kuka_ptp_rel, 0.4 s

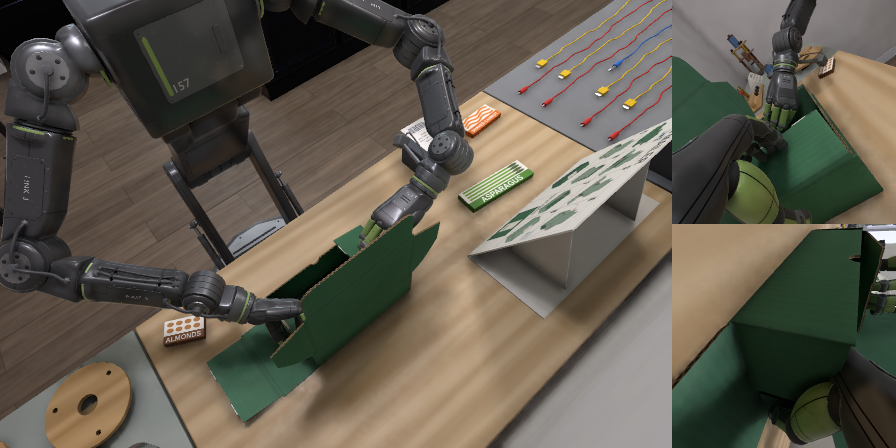R joints 32 43 -65 96 34 -21 -48, 513 -119 23, 76 -4 -65, 1 100 -5, 0, tips 15 34 124, 20 46 124, 4 50 123, -12 49 122, -28 50 110. L joints 48 44 -63 84 115 -55 -74, 465 115 100, 2 -32 -95, -4 95 -32, 72, tips 15 -4 124, 21 -89 125, 4 -93 125, -13 -90 122, -27 -91 109. Torso joints 452. Base. Camera 819 -171 807, -52 28 -81, 60 80 -10

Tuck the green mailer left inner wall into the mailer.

R: PTP_REL {A1 -0.05, A2 -0.06, A3 -0.02, A4 -0.14, A5 -0.03, A6 0.11, A7 -0.04}
L: PTP_REL {A1 -0.72, A2 -1.81, A3 -1.09, A4 -2.47, A5 1.07, A6 1.14, A7 -2.47}
L: GRIP(59.9)
L: SET_thumb({thumb_x -0.1, thumb_y -5.1, thumb_z 0.0})
L: SET_index({index_x 0.1, index_y 5.4, index_z 0.0})
L: SET_middle({middle_x 0.6, middle_y 7.0, middle_z 0.3})
L: SET_ring({ring_x 0.0, ring_y 5.6, ring_z 0.0})
L: SET_little({little_x -0.3, little_y 5.2, little_z 0.1})
